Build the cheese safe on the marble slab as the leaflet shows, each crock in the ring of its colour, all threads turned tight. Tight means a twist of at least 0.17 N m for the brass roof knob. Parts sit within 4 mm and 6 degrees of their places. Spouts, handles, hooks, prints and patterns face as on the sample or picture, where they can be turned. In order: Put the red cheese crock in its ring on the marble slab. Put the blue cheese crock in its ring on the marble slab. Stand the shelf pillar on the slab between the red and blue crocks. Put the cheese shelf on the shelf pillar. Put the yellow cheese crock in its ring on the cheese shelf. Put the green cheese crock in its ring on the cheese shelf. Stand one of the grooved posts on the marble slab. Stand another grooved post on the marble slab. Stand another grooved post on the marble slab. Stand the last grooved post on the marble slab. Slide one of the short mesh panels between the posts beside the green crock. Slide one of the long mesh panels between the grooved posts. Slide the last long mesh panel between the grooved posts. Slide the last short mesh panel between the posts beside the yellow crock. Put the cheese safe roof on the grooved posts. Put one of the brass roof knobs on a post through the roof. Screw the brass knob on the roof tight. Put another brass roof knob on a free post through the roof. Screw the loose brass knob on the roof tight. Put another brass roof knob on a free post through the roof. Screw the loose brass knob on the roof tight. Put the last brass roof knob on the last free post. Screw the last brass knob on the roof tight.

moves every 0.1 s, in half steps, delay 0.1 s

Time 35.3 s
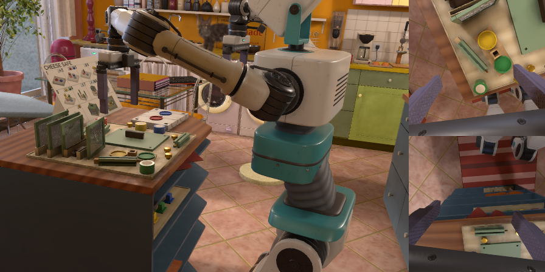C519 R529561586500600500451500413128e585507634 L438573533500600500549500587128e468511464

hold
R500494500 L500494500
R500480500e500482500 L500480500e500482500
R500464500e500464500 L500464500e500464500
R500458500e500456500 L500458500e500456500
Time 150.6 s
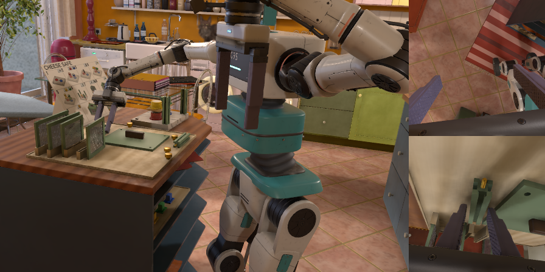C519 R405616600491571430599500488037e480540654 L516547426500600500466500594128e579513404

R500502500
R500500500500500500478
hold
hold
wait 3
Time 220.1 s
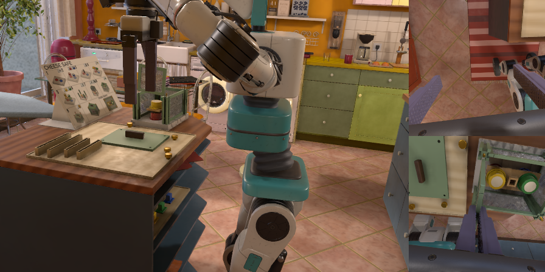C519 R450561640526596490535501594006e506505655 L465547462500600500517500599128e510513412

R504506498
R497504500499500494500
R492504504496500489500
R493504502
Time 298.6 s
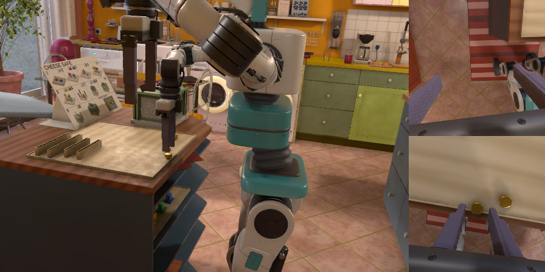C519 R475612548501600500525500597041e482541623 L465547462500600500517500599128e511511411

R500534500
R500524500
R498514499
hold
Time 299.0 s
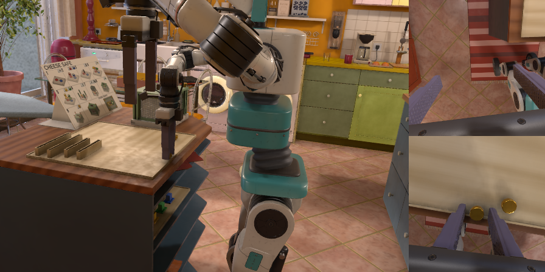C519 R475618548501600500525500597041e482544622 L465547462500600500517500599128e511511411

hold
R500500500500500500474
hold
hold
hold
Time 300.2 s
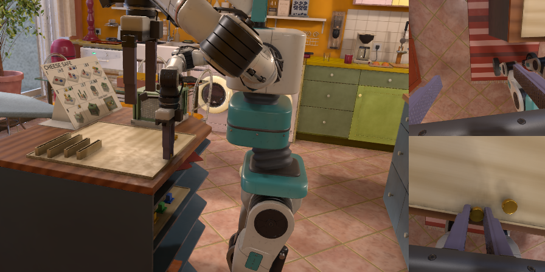C519 R475616548501600500525500597024e482543623 L465547462500600500517500599128e511511411

R493458512500488500500
R490462522500480500500
R488470531500472500500
R485478537500468500500
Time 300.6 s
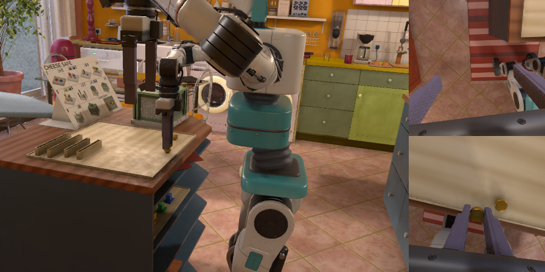C519 R473608552500600500513500599024e483538628 L465547462500600500517500599128e511511411

R480482541500466500500
R480484541500464500500
R483486540500464500500
R483486540500464500500
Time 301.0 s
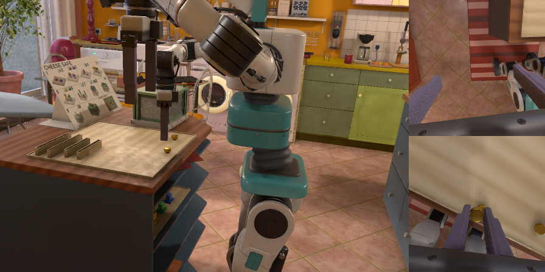C519 R470605560501600500490500599024e485536634 L465547462500600500517500599128e511511411

R482484542500464500500
R482484542502464501500
R482484542502464501500
R482484542501464498500
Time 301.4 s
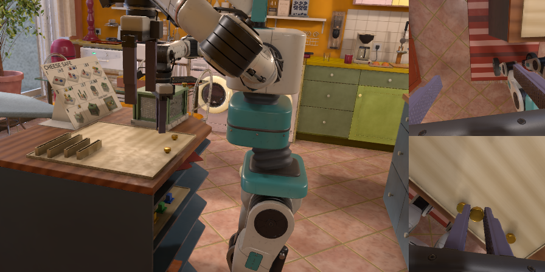C519 R466601570500600500459500591024e490533642 L465547462500600500517500599128e511511411

R483484540501464498500
R483484540500464500500
R482484542500464500500
R482486542500464500500
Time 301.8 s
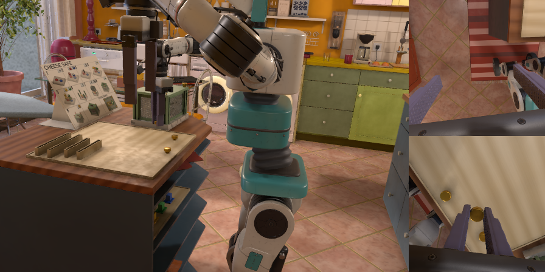C519 R462597579501600500436500577024e494531648 L465547462500600500517500599128e511511411

R483486540500464500500
R483484540500464500500
R480482541502464501500
R480484541502464501500
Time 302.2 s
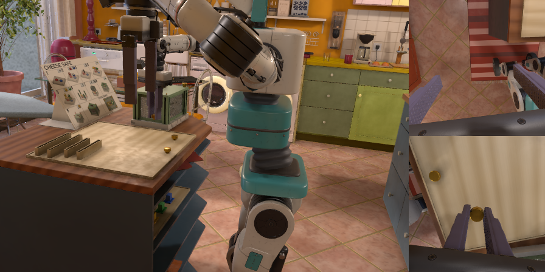C519 R458594589501600500417500556024e497530653 L465547462500600500517500599128e511511411

R482486542500464500500
R482484542500464500500
R483484540500464500500
R483484540500464500500
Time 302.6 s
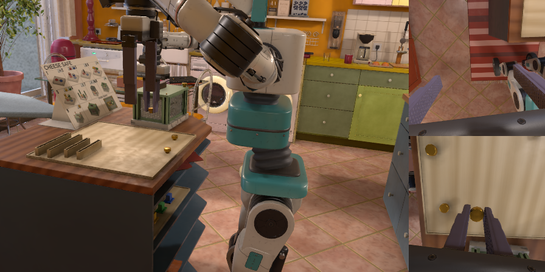C519 R453590598500600500405500531024e501528656 L465547462500600500517500599128e511511411

R483484540500464500500
R482484542502464501500
R482484542502464501500
R483484540500464500500
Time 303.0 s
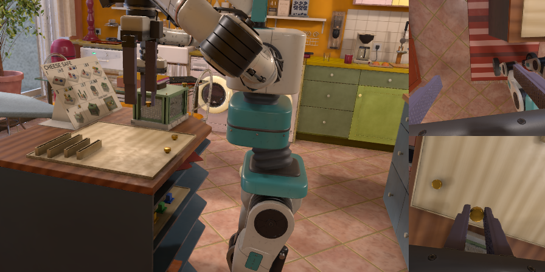C519 R450587607500600500400500503024e504527659 L465547462500600500517500599128e511511411

R483484540501464498500
R482484542500464500500
R480484541502464501500
R482484542502464501500
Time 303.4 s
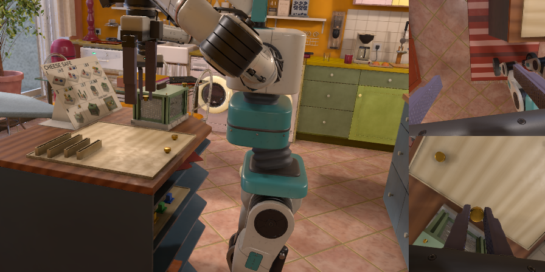C519 R446583616500600500403500476024e506526661 L465547462500600500517500599128e511511411

R482484542500464500500
R483484540500464500500
R483484540502464501500
R482484542502464501500
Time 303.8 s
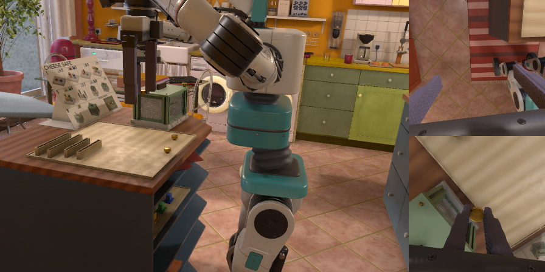C519 R442580625500600500413500450024e507525661 L465547462500600500517500599128e511511411

R482486542500464500500
R483486540500464500500
R483484540502464501500
R481482539502464501500
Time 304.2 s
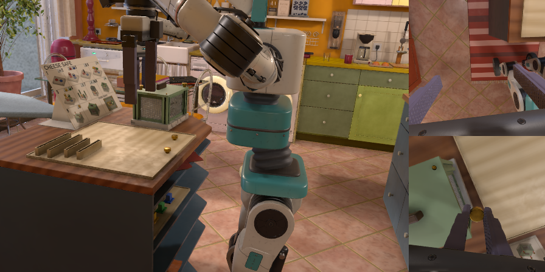C519 R438577635500600500431500428024e507524661 L465547462500600500517500599128e511511411

R480484541501464498500
R483488540501464498500
R485492537502466501500
R486504530502472501500
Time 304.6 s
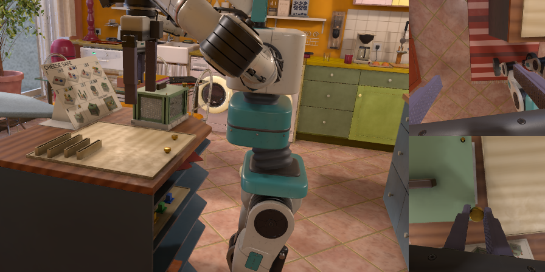C519 R434574643501600500450500413024e505523660 L465547462500600500517500599128e511511411

R490516522500480500500
R494522511500490500500
R499520504
R500512503
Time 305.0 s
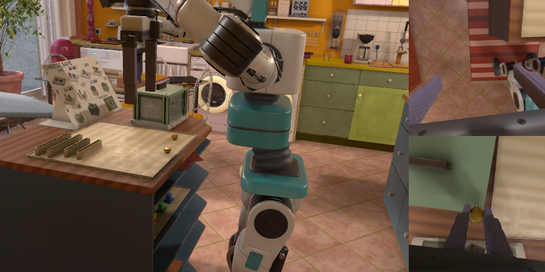C519 R432577648500600500464500407024e505524660 L465547462500600500517500599128e511511411

hold
hold
hold
R501504498500498500500
R501508498
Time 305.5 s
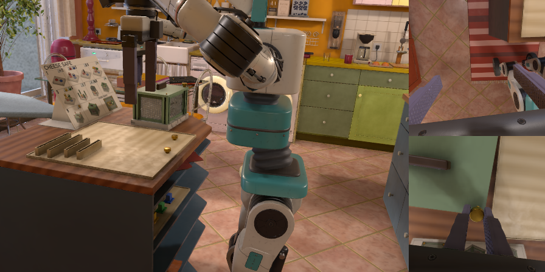C519 R432578648500600500464500407024e505524660 L465547462500600500517500599128e511511411

R501512498
R501514498
R500514500
R500510500500504500500
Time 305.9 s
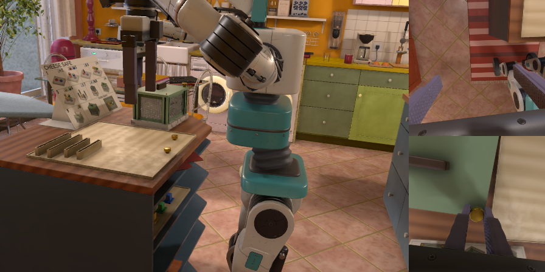C519 R432580648500600500465500406024e505525660 L465547462500600500517500599128e511511411

R500508500500522500500
R499508502500546500500
R500508503500574500500
R502508501500596500500
